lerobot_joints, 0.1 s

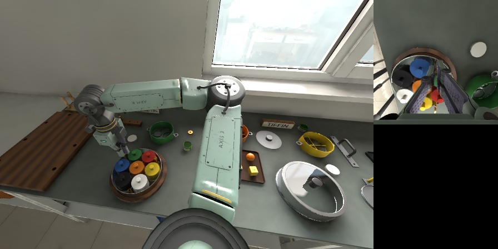R joints 13 105 -85 117 -74 88 14, 515 315 85, 0 0 -100, 100 1 0, 3. Torso joints 620. Base. Camera 237 12 553, 70 10 -70, 14 -99 0
{"j1.pos": 12.8, "j2.pos": 104.8, "j3.pos": -84.5, "j4.pos": 116.9, "j5.pos": -74.4, "j6.pos": 88.0, "j7.pos": 14.1, "grip.pos": 3, "t1.pos": 619.9, "forward.pos": 0.0, "left.pos": 0.0, "turn_left.pos": 0.0}

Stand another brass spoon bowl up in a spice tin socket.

{"j1.pos": 12.7, "j2.pos": 104.5, "j3.pos": -85.1, "j4.pos": 117.0, "j5.pos": -75.1, "j6.pos": 87.7, "j7.pos": 14.2, "grip.pos": 0, "t1.pos": 619.8, "forward.pos": 0.0, "left.pos": 0.0, "turn_left.pos": 0.0}
